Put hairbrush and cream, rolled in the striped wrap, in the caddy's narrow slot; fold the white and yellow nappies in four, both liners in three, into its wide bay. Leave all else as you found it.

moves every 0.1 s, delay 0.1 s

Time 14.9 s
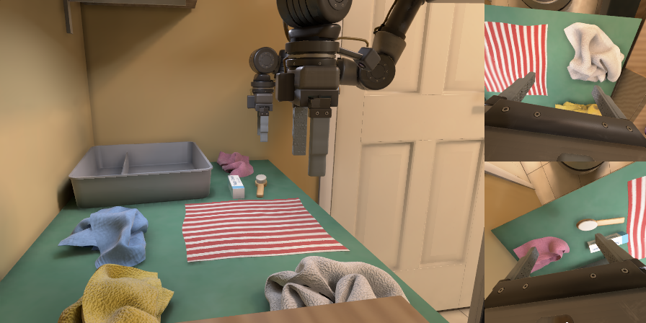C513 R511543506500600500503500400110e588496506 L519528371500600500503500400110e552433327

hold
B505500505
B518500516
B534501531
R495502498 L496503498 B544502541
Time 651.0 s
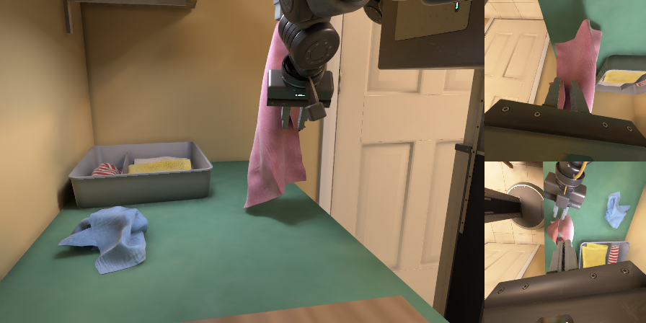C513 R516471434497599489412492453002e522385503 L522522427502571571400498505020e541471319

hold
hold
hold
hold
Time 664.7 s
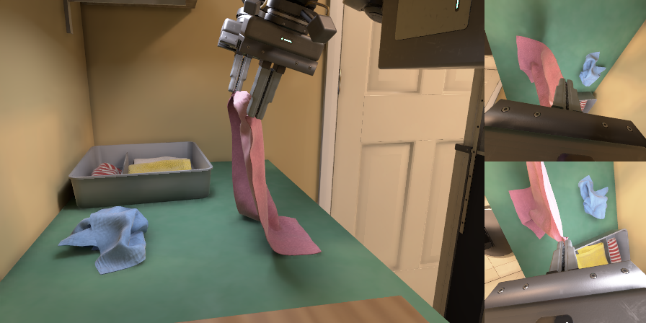C513 R491507434474594478406470486002e506411502 L500514383467593515407471479002e540434317

R481515497499500506500 L480515496498500506500
R482514496499500506500 L481514496499499506500
R485511497499501505500 L484511497500499505500
R488508498499501504500 L488508498500499504500
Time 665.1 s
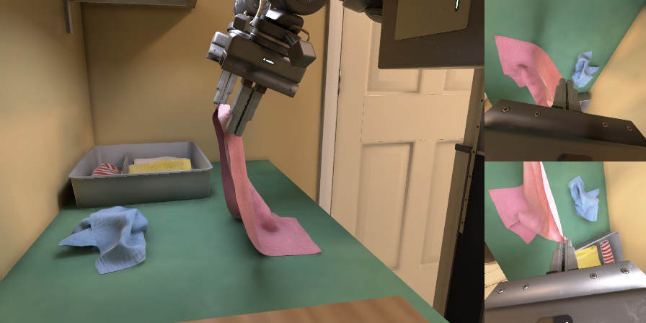C513 R483513432466591476408463486002e503417501 L492520382460591512409463479002e539440318

R493504499 L494504499
hold
hold
hold
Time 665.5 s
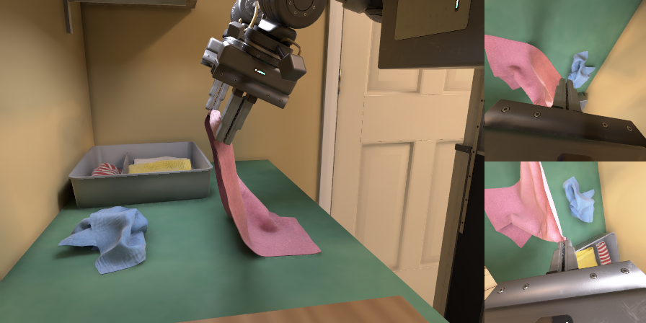C513 R480515432463590476410459488002e502420500 L489522381457589512411460479002e538442318

L500500500
Le499496502
hold
hold
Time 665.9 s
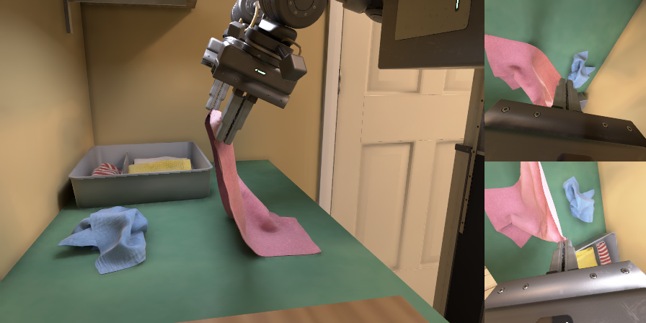C513 R480515432463590476410459488002e502420500 L489522381457589512411460478002e538442318

hold
hold
hold
R497503500500500501500 L497502499500501501500
R493506499500500502500 L493505499499500502500
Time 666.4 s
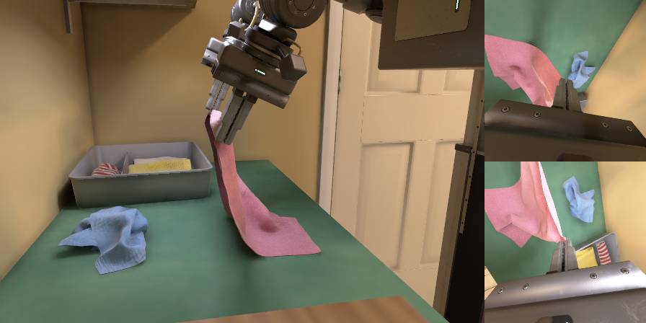C513 R480515432463590476410459488002e503420500 L489522381457589512411460479002e538441318

R488510498500500503500 L489508498499500504500
R484512497499500504500 L486510498499500504500
R483513497499500504500e497510496 L484512497500500505500
R483514497499500504500 L484512497500500505500
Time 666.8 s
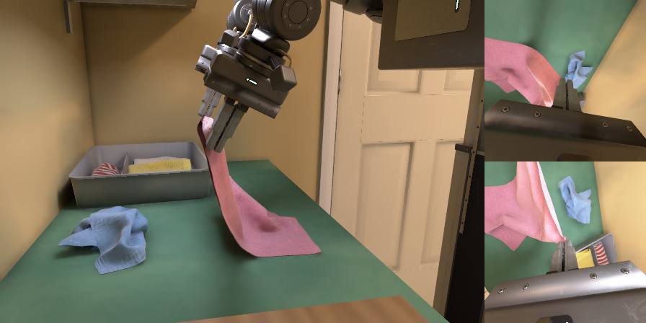C513 R475519431459588475411456488002e502423499 L484525380453588511413456479002e538444318

R483513497499500504500 L484512497500500505500
R483514497499500504500 L484511497499499505500
R482513497499500505500 L484512497499499505500
R482513497499500505500 L484511497499500505500
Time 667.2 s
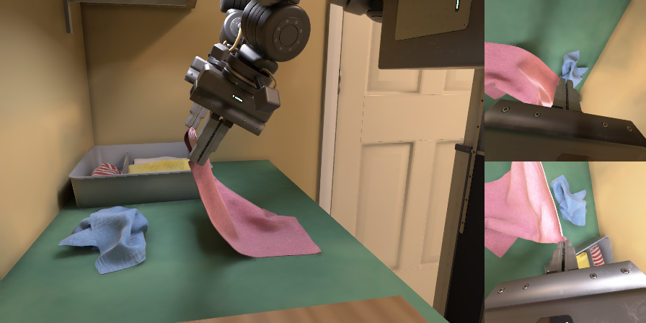C513 R469525429455586474414451488002e500428498 L478530379448585510416451479002e538449319

R483512498499500504500 L484511497500500504500
R484511498500500503500 L485509497500500504500
R485510498500500503500 L486509497
R486509497499500503500 L486508498499500503500
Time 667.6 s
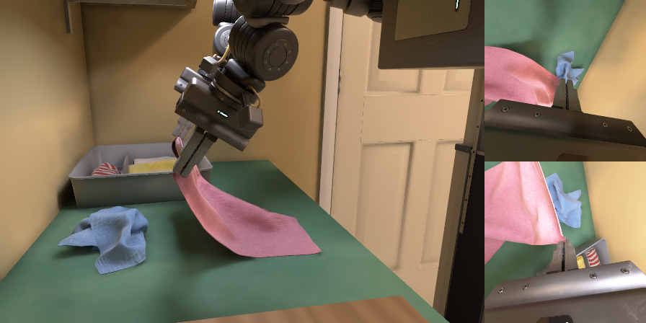C513 R462530428451583474416447489002e499433497 L472534378444582510418446479002e538454319

R486508497499500503500 L485508498499500503500
R485508497 L486508498500499503500
R485508498500500503500e499513499 L486508497500499503500
R486509497499501503500e498519502 L486507497500500503500e498504504
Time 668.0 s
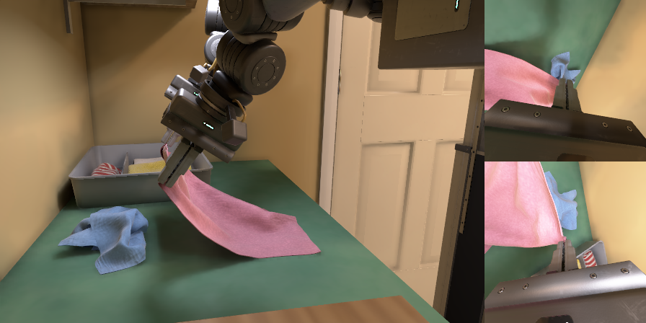C513 R456533427448581473418444489002e499438495 L466537377441580509420444479002e537457320

R486509498499501503500e498519502 L486508496499500503500
R485508498 L486507497
R485509498500500502500 L487508498500500502500
R486508497499500503500 L486507498500500503500
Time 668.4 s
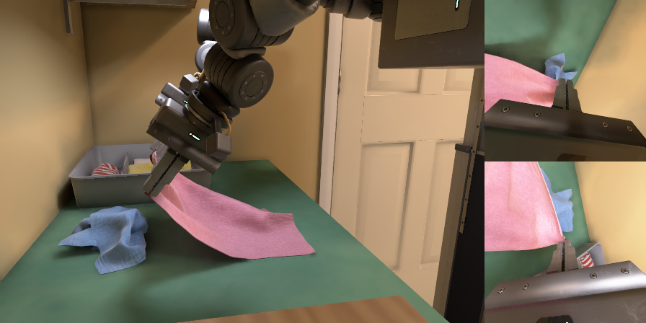C513 R451536426445579473420441490002e498444496 L461540376439579508422441480002e536459322

R488507497 L488506497
R491505499500500502500 L492504498500499502500
R495503500500500501500 L496502500
L499501500500500501500
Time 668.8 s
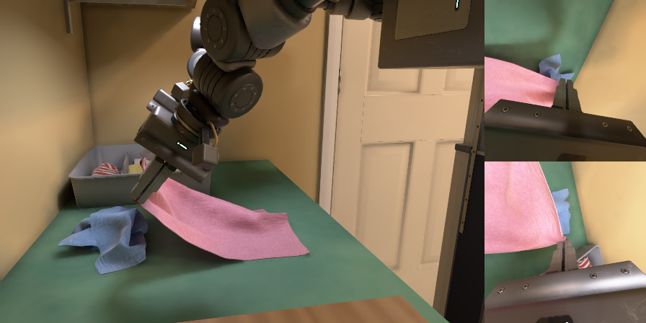C513 R446539425443578473421439490002e498447494 L457543375437577508424439479002e535461323

hold
hold
L500499500
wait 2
L500499501
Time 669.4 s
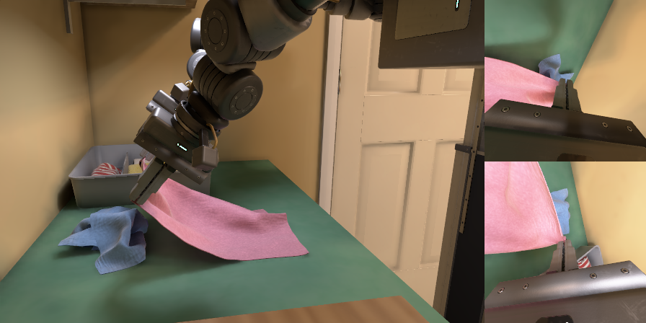C513 R446539426443577473421439491002e498448494 L456543375436577508424439479002e535462323

hold
hold
L500499500
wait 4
R506496501500501499500 L505497501500500499500
R512492502499502498500 L511494502500500498500
R519487504498503496500 L518489503500500497500
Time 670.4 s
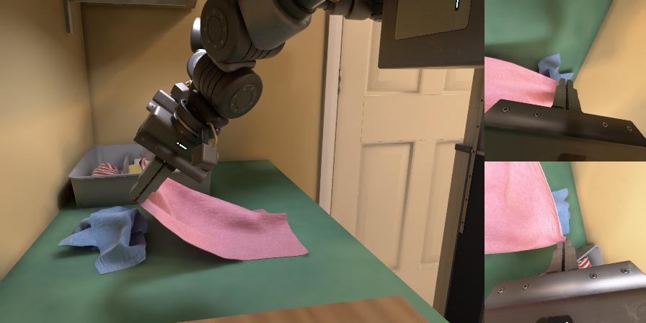C513 R446539426443578473421439491002e498447494 L457542375437577508423439479002e535461323

R525485505498504495500 L523486504500500496500
R528483505498504494500 L525484505500500496500
R528483505498505494500 L525483505501500496500e502482493
R528483505498505494500 L526484505501500495500e502484496
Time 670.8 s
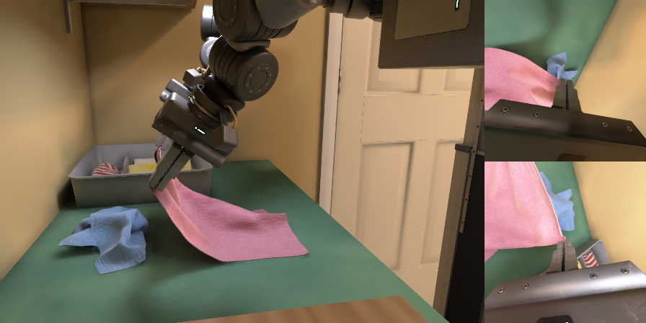C513 R456532428447581473417445497002e498441499 L466537377440580509421443479002e537456320

R527482505498505494500 L526483504501500495500e502482495
R527481505497508492500 L526482505500501494500e501483497
R526480505496511490500 L525481505501501493500e500481497
R525480505495514489500 L525480505501501493500
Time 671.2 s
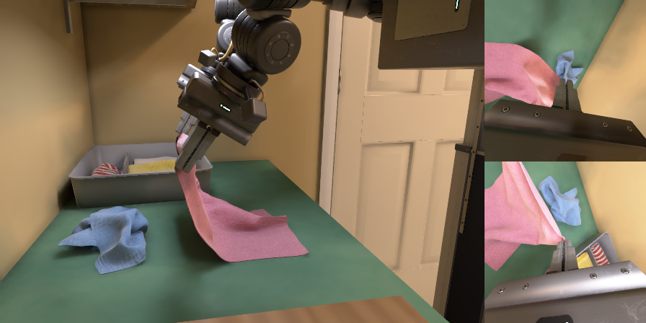C513 R466526429452584474413451505002e499436501 L475531378445583510417448479002e538451319

R524479505495514489500 L525479505501500493500
R525478505495515488500 L525478505501501493500
R525478504495514488500 L526478505501501492500
R525478505495514488500 L526479505501501492500
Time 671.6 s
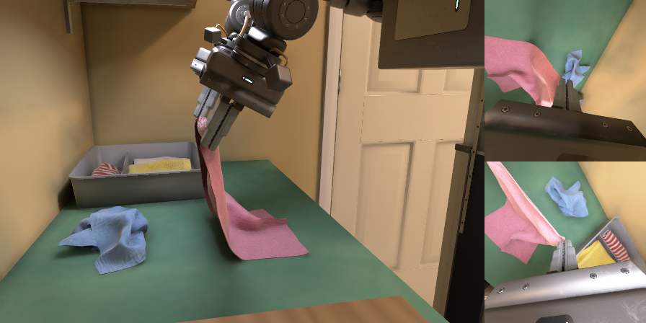C513 R477517431461589477409468527002e500428503 L486522381454588512412457479002e538442318

R524478504495514489500 L525478505501500492500
R524479505496515489500 L524479505501500492500
R523480504497515489500e505482503 L525480504501501492500
R523480505498514490500e505483502 L524480504501501493500
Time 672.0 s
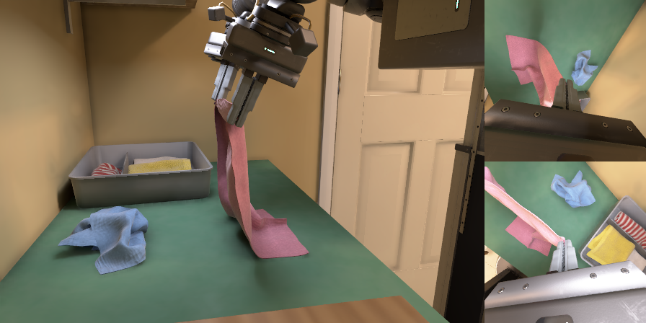C513 R485510433469592477412481544002e501424505 L494514382462592513409465479002e539436318

R523480504498514490500e505483503 L524480504501501493500
R523480504498514490500 L524480505501501493500
R523480505498515490500 L523480506502501492500e506480500
R523480505498515489500 L523480505502501492500e508475500
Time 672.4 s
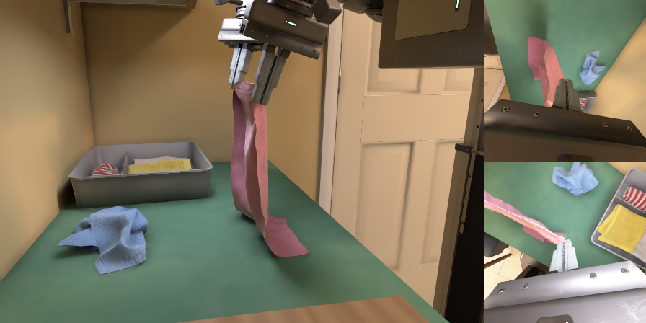C513 R494502435478595480420494560002e503418506 L504507384471594515406474480002e541429317

R523480505498514489500 L523480504501501493500e509471501
R522481503498514490500 L523480504501501493500e509474501
R521483504499515491500 L522482504501500494500
R519484504499516492500 L520484504501500494500
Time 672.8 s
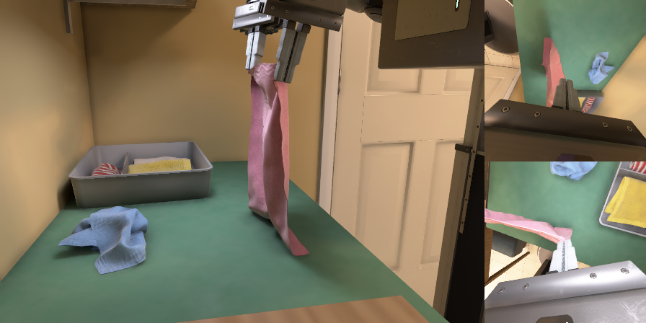C513 R502494436487597480434506575002e505413509 L512499386480596517403483480002e544419318

R517486504500516492500 L518487504501501495500
R516488503500516492500 L517488503501501495500
R516488503500516492500 L517488503501501496500
R517488503500517493500 L517488503501500496500
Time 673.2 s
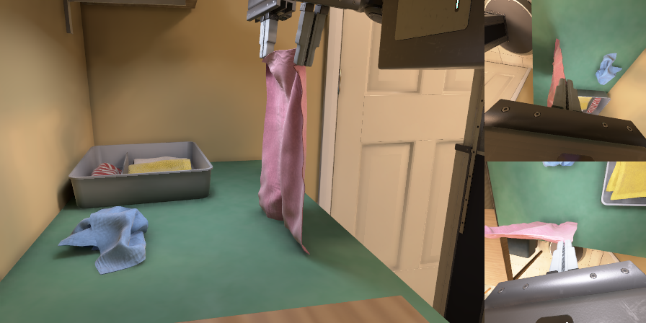C513 R509489438493598482452513587002e507410510 L520493387486597518402490481002e547415317

R516488503500516493500 L516488503501500496500
R513490503500514494500 L514490503501500496500
R509493502500510496500 L510492502
R505496501500505498500 L505496501
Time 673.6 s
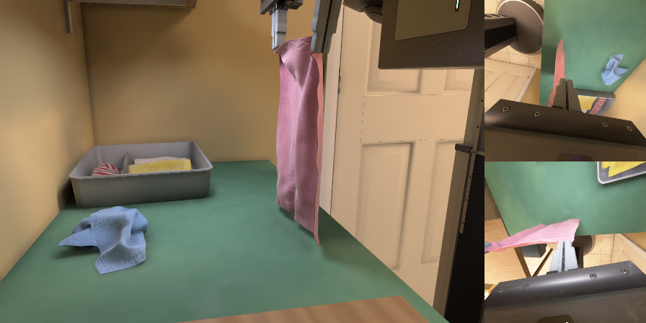C513 R515484439499598482473517595002e508407512 L526489388491598519402495481002e549412317

R502499501500502499500 L502498500500501499500
L501500500
R500500500
hold
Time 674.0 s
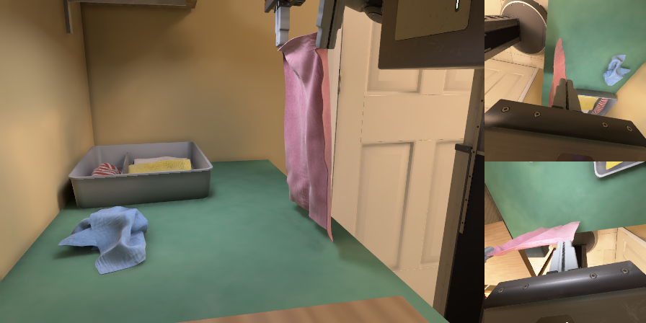C513 R517483439499598482479517596002e508407512 L527488389493598520402496482002e549411316

hold
hold
L500501500
hold
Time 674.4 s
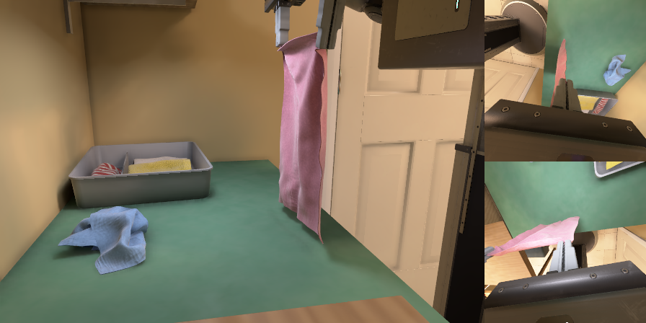C513 R517483439500598482478517596002e508407512 L527488389493598520402496482002e549411316

hold
hold
hold
hold
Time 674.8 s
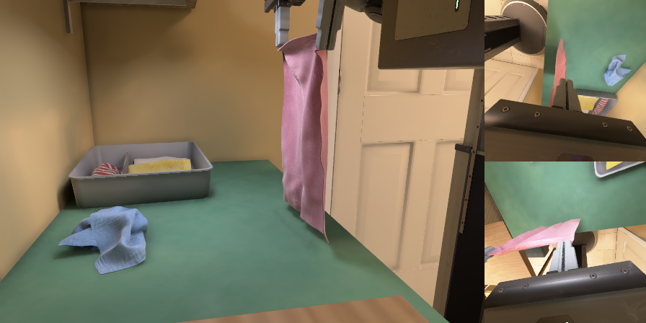C513 R517483439500598482478517596002e508407512 L527488389493598520402496482002e549411317

hold
hold
hold
hold
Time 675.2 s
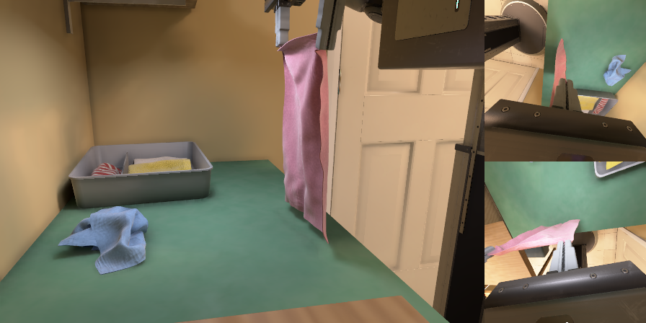C513 R517483439500598482478517596002e508407512 L527488389493598520402496482002e549411317

hold
hold
hold
hold
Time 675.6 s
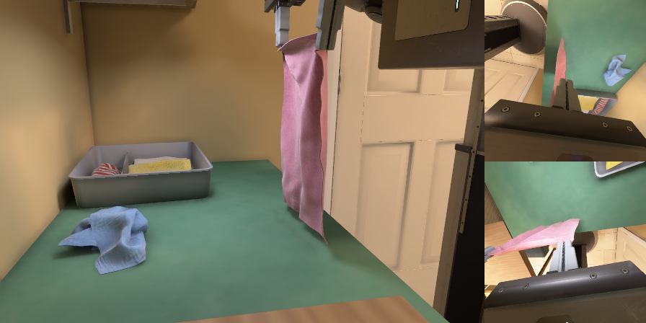C513 R517483439500598482478517596002e508407512 L527488389493598520402496482002e549411317

hold
hold
hold
hold
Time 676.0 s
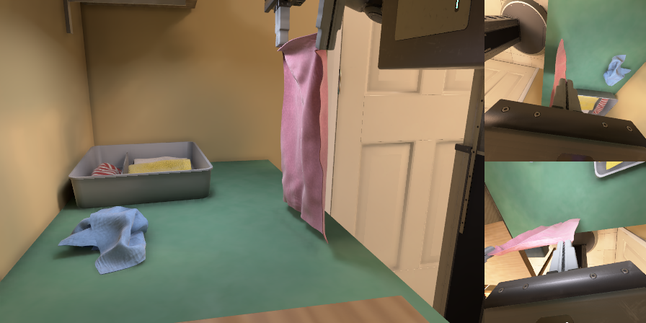C513 R517483439500598482478517596002e508407512 L527488389493598520402496482002e549411316

hold
hold
hold
hold
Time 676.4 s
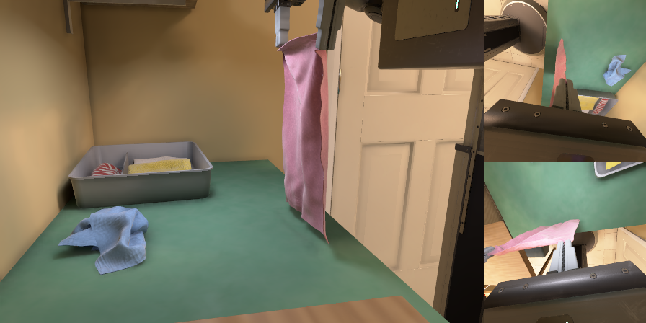C513 R517483439500598482478517596002e508407512 L527488389493598520402496482002e549411316

hold
hold
hold
hold
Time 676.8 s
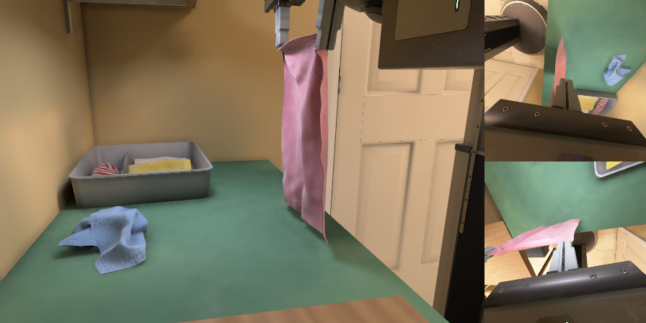C513 R517483439500598482478517596002e508407512 L527488389493598520402496482002e549411316

hold
R500502500 L500502500
R499503500 L499504500500499500500
R498506500500500501500 L498507499500499501500
R496507499 L496508499
R495508499500500502500 L494509499500500502500
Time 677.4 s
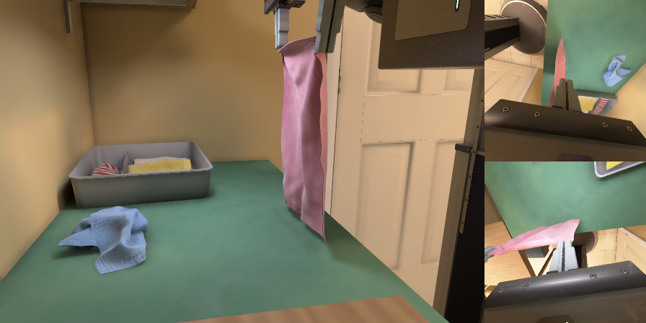C513 R516484439499598482478517596002e508408512 L527490389492598520402496481002e548412317

R493508498 L493509499
R492508499499500502500 L492509498499500502500
R491508498499500502500 L491508498499499502500
R489507499499500503500e499502499 L489507498499499503500
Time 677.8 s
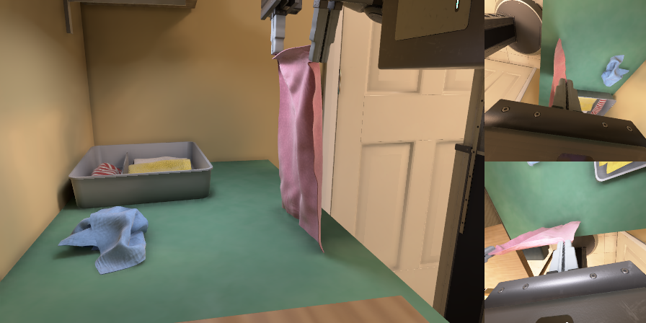C513 R513488439497598482478517596002e506411511 L524494388490598519402493481002e547415317

R488507498500500503500 L488507498500500503500
R485507497499501504500 L485507497500500504500
R483507496499501505500 L483507496499500505500
R482507497499501505500 L482507496499499505500
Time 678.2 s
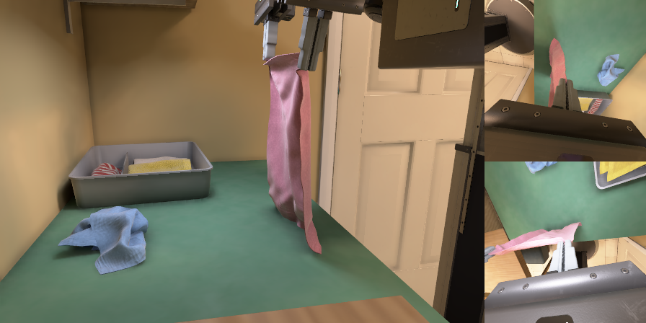C513 R509491438493598481478517596002e506411510 L520496387486597519402490480002e546417317

R482507497499500505500 L482508497499499505500e497504502
R482509497499500505500 L481509497499499505500
R483510497499500506500 L482510497499500506500
R483512497499501506500 L482512497499500506500
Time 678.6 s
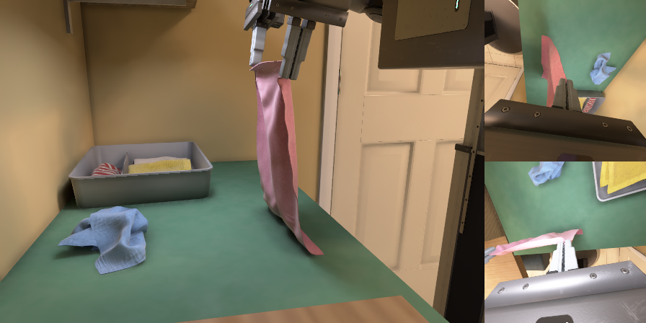C513 R501494436486597480477517596002e504415509 L511500385479596517404482480002e544420317

R483515496499501505500 L483514497499499505500
R482517497499501505500 L482516497499499505500
R482517497499501506500 L482517496499499506500
R483516497499501506500 L482517496499500506500
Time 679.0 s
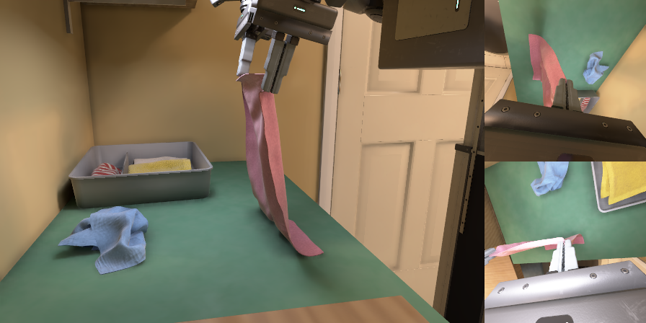C513 R494500435479595479477516596002e503420508 L505505384472595515405475479002e542426318

R483516497499500506500 L483516496499500506500
R483515497499500505500 L483515497499499505500
R483515497499500505500 L483515497499499505500
R483515497498501505500 L483514497499499506500
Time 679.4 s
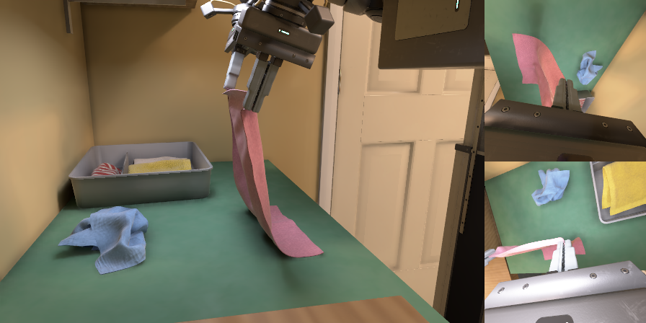C513 R488506434472593478476516596002e501425507 L498512383465593514408468479002e540431318

R484515498499501505500 L484514497499500506500
R484513497499501505500e498509498 L484514497500500505500e498511500
R485513497499500505500e498509497 L484514497500499505500
R487511498499500505500 L486511497500499505500
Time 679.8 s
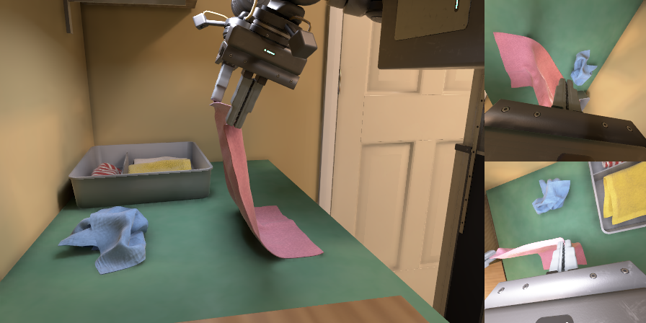C513 R482511433467591477476515596002e500428506 L492517382460591513410463479002e539435318

R491508498499500504500 L490508498
R495504500 L495504499499500502500
R498501500
hold
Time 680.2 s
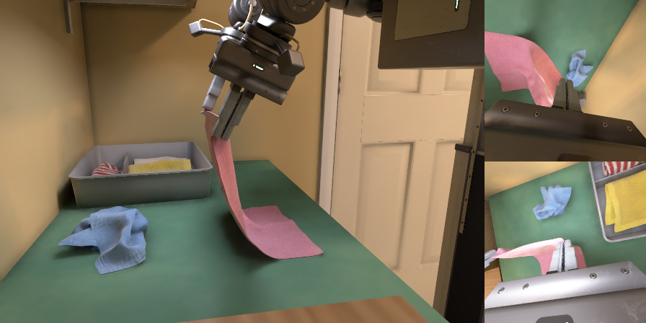C513 R478515432462589476475515596002e500431506 L488520381455589512412459479002e539438318

hold
hold
hold
R501500500
R504501501500500499500 L504501501500500499500
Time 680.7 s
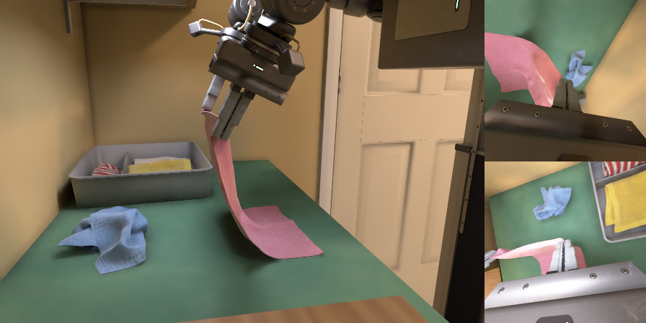C513 R478515432462589476475515596002e500431506 L488520381455589512412458479002e538438318

R509502501501499498500 L509502502501500498500
R514503503501499497500 L516504504501501497500
R518505503501498496500 L520505504501501496500
R521506504502498496500 L523506505501501495500
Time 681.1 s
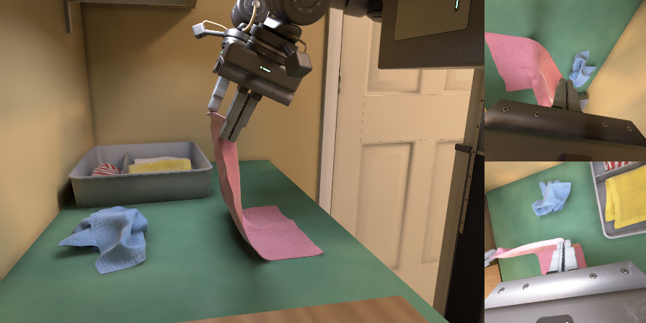C513 R481516433465590476474515595002e500431506 L492521382458590513410461479002e539438318

R522507504502498495500 L523507505501500495500
R523508504502498495500 L523509505501500495500
R523510505501499495500 L524511505501501495500
R523512505501499495500 L525512505501501495500
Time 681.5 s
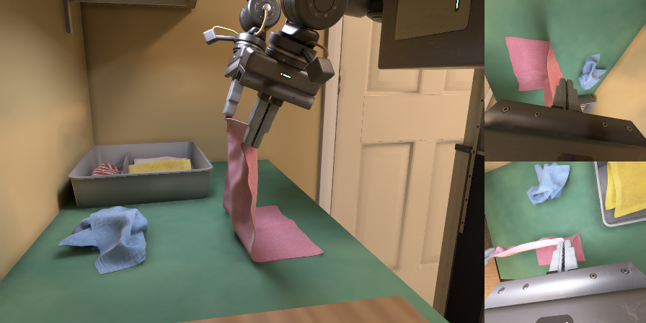C513 R491519434472593477473515595002e499433506 L502525384465592514408468479002e539440318

R523513505501500494500 L525512505501501495500
R523513505501500494500 L525512506501501495500e498505502
R524513505501500495500 L525513506501500494500e497504504
R524514505501499495500e499506499 L525514506501500494500
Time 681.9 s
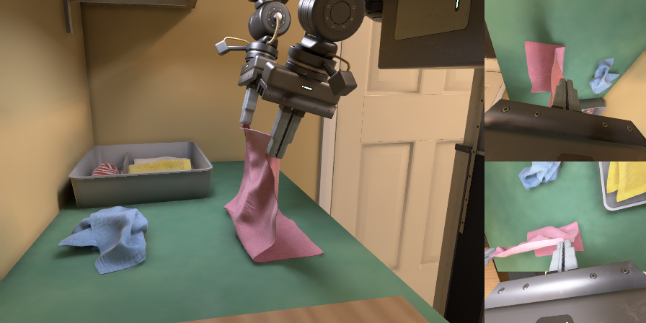C513 R499523436478595478474516595002e499435506 L510529386470594516406474480002e538442318

R523515506501499495500 L524515505501501495500
R521516505501499495500 L523516505501501496500
R521518505501500496500 L522518505501501496500
R521518505501500496500 L522518505501501495500
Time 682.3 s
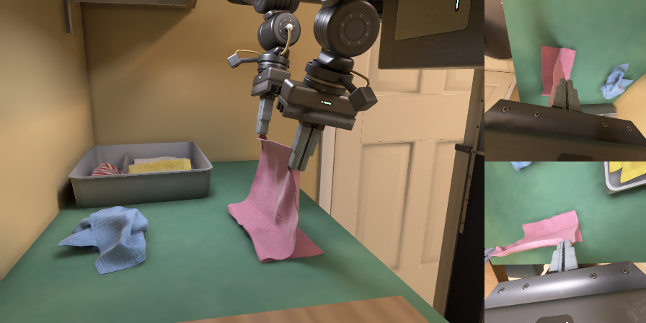C513 R508530438484597479473516595002e499439505 L519535388476596517404480480002e537446319

R521518505501500496500 L521518505500500495500
R521517505501499495500 L521517505500500495500
R520517504501499495500 L521517505501500496500
R518516504500500496500 L519517505501501496500
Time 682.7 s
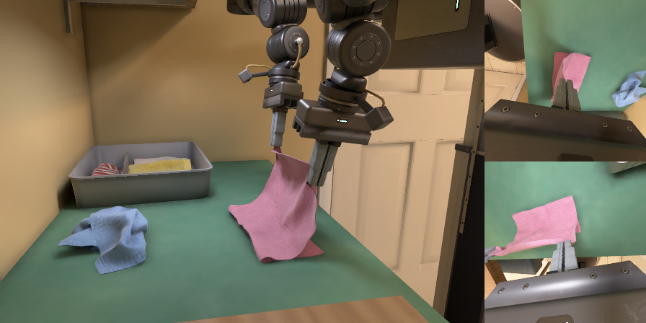C513 R516536440490598481474516595002e498445504 L527542390482597518403486480002e536452321

R517516503500500497500 L517516504
R515515504 L515515503500500497500
R514515504501500498500 L515515503501500497500
R514515503501500497500 L514515503
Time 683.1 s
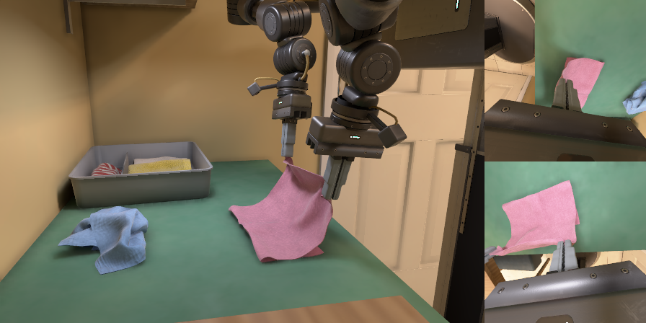C513 R523543442494598481475517595002e498452503 L535549391487597519402491481002e536459322

R514515503 L514514503501500498500
R514515503500500498500 L514514504500501498500
R514514504500500498500 L513514504500501497500
R511512503500500498500 L511512503
